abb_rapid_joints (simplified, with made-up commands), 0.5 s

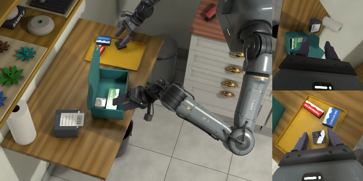R joints 34 72 -78 106 -6 -23 -103, 483 -346 54, 64 18 -74, 28 -96 0, 66. L joints 22 47 -17 121 -62 -43 10, 551 231 273, 72 -25 -64, 67 0 75, 51. Torso joints 604. Base. Camera 652 1197 1620, -10 -60 -79, -99 15 1
T_ROB_R: MoveAbsJ [33.8,72.1,-77.7,106.2,-5.8,-23.4,-102.8], v10, fine, tool0;
T_ROB_R: g_MoveTo 65.9;
T_ROB_L: MoveAbsJ [21.6,46.6,-16.6,121.1,-62.1,-43.2,10.4], v10, fine, tool0;
T_ROB_L: g_MoveTo 50.8;
Set_torso [603.5];
Set_base [0.0,0.0,0.0];

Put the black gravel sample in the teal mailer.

T_ROB_R: MoveAbsJ [32.3,68.6,-78.6,101.5,-3.0,-22.2,-104.8], v60, fine, tool0;
Set_base [0.0,-0.2,0.0];
